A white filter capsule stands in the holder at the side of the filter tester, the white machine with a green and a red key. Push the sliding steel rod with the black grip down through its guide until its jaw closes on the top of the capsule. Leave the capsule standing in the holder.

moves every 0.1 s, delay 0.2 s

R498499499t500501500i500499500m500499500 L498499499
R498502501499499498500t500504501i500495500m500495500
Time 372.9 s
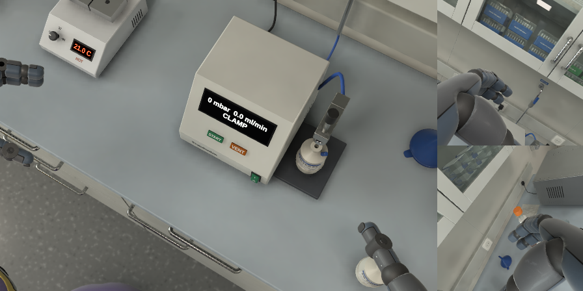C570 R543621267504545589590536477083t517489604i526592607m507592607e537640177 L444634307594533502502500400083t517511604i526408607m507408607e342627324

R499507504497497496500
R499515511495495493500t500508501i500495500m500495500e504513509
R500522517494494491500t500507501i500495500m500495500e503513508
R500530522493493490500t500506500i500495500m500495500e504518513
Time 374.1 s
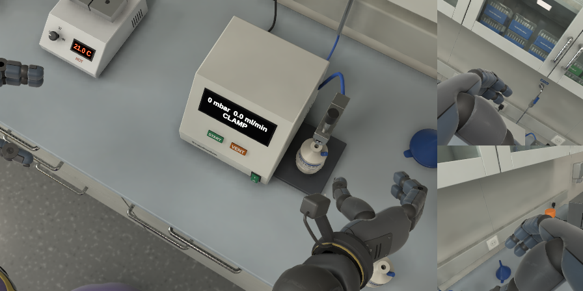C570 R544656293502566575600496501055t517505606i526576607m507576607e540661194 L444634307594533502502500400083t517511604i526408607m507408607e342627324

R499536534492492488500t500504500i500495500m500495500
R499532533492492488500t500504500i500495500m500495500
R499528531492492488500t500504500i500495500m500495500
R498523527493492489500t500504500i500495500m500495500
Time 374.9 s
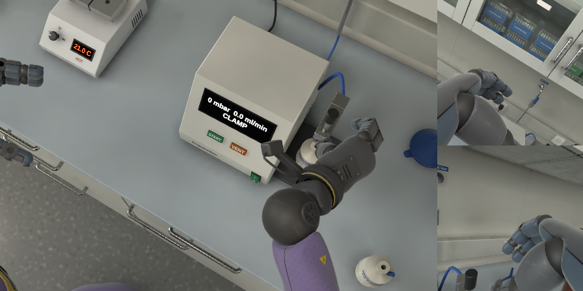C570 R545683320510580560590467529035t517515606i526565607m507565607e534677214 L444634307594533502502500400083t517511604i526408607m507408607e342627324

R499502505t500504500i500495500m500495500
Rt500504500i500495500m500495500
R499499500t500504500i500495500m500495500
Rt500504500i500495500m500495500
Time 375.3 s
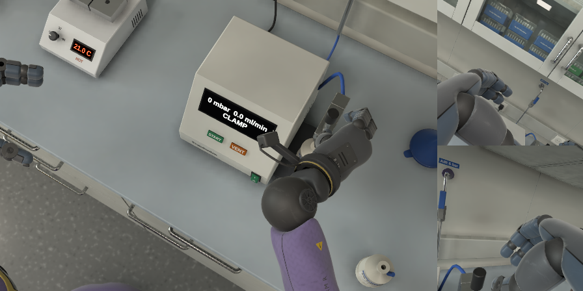C570 R545685324512581558587463532025t517519606i526559607m507559607e532679218 L444634307594533502502500400083t517511604i526408607m507408607e342627324

Rt500505500i500495500m500495500
Rt500505500i500495500m500495500
Rt500505500i500495500m500495500
R498498498t500505500i500495500m500495500
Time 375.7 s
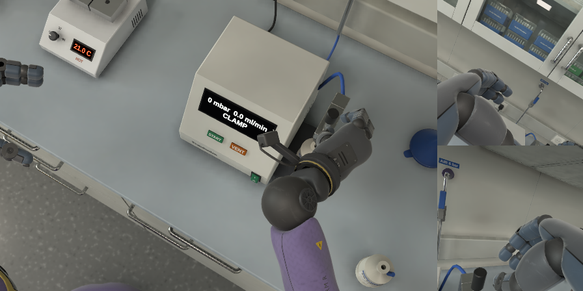C570 R545686324512581558587463532014t517523606i526553607m507553607e532679218 L444634307594533502502500400083t517511604i526408607m507408607e342627324

R498497498t500505500i500495500m500495500
R498497498t500505500i500495500m500495500
Rt500505500
Rt499505500
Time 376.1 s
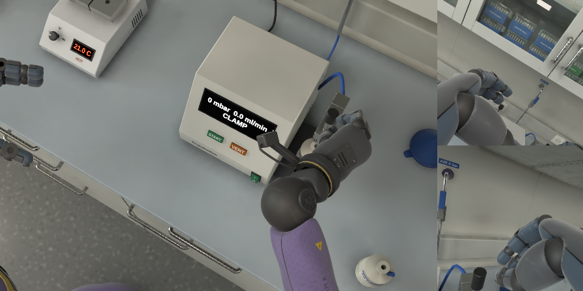C570 R545685324512581558587464532003t517529606i526547607m507547607e532679218 L444634307594533502502500400083t517511604i526408607m507408607e342627324

R499498499t499505500
R499498500t500507498i500495498m500497499
R498499505t502516493i500489494m500494497
R496500511t502518492i500487493m500493497
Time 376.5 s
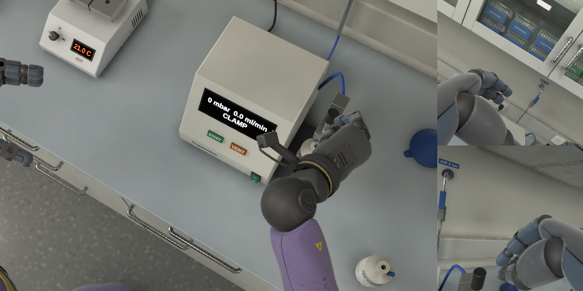C570 R545685324512581558587464532000t517534606i526545607m507545607e532679218 L444634307594533502502500400083t517511604i526408607m507408607e342627324

R495503517t501510496i500493496m500496498e495501518
R494505521t500502499i500498499m500499500
R496507518t500500499i500499500m500501500
R497510511
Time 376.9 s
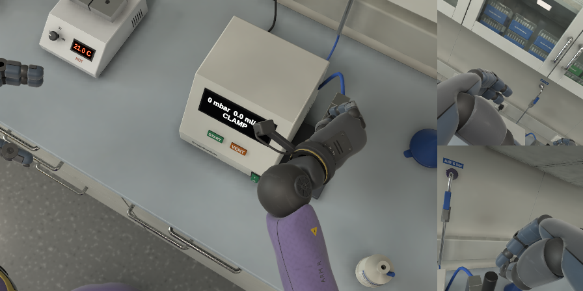C570 R544687330512581558587464532000t517537605i526543606m507543606e531679223 L444634307594533502502500400083t517511604i526408607m507408607e342627324

R498513504i500499499
R498514500
R499514499t500502500
R499515499
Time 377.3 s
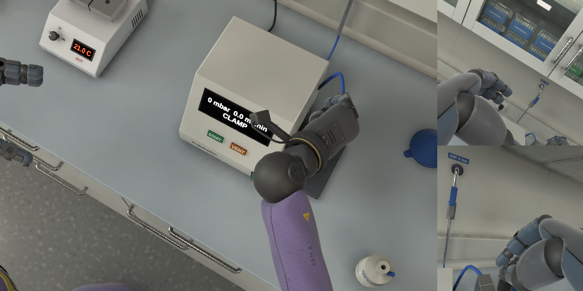C570 R543692334512580558587463532000t517535605i526543606m507543606e528682227 L444634307594533502502500400083t517511604i526408607m507408607e342627324

R499514499m500499500
R499513499t500503500
R499512499i500498499
R499510499
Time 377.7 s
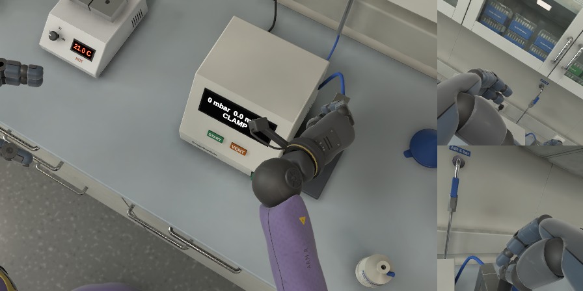C570 R543698334512580558587463532000t517535605i526544606m507544606e527684227 L444634307594533502502500400083t517511604i526408607m507408607e342627324

R499506499t500502499
R499503499
hold
hold
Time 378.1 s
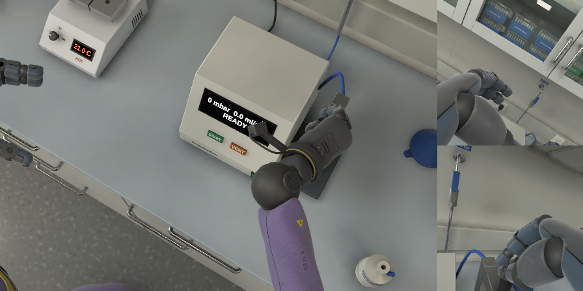C570 R543702334512580558587463532000t517535605i526544606m507544606e526686226 L444634307594533502502500400083t517511604i526408607m507408607e342627324

hold
R499496498
R499487496t500501499
R499474489t499490502i500510503m500511503e509488495
R499465480t499470502i500530504m500528504
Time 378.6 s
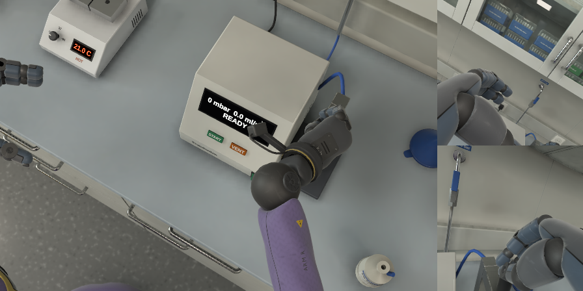C570 R543701334512581558587464532000t517535605i526544606m507544606e526686226 L444634307594533501502500400083t517511604i526408607m507408607e342627324

R499464470t499460501i500542502m500546501
R498469463t501465498i500539498
R498476466t501476496
R498483473m500511497
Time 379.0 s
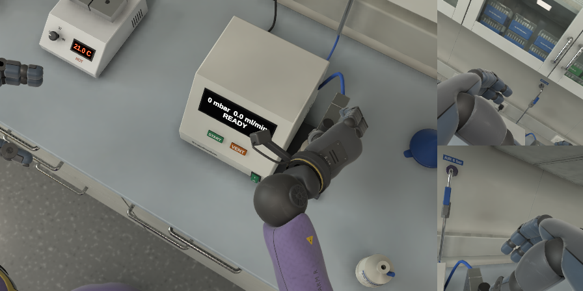C570 R543688324512580558587463532054t516506608i526575610m507575610e531681220 L444634307594533502502500400083t517511604i526408607m507408607e342627324

R499490482 L499499500
R499494490
R499496495
R499498498
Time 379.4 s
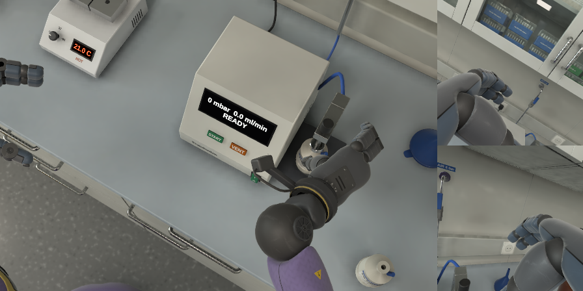C570 R542682314512581558587464532083t517490604i526592607m507592607e535676210 L444634307594533502502500400083t517511604i526408607m507408607e342627324

hold
hold
hold
hold
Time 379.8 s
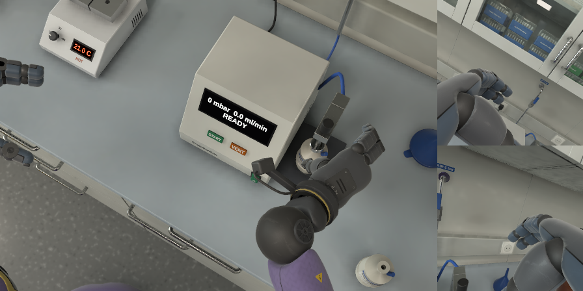C570 R543682313512581558587464532083t517489604i526592607m507592607e536675209 L444634307594533502502500400083t517511604i526408607m507408607e343627324

hold
hold
hold
hold
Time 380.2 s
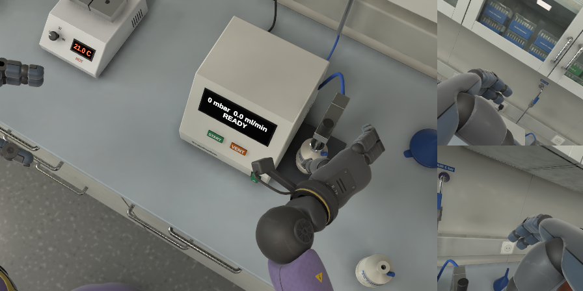C570 R543682313512581558587464532083t517489604i526592607m507592607e536675209 L444634307594533502502500400083t517511604i526408607m507408607e343627324

done
